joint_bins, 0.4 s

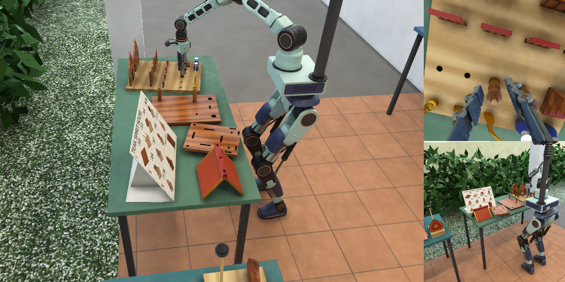R joints 54 65 33 71 -38 54 -35, 532 -354 814, 0 0 -100, 36 -93 0, 44. Torso joints 374. Base. Camera 702 1646 1903, -14 -76 -63, -99 15 4

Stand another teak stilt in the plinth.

128 128 128 128 128 128 128 0 128 128 128 128
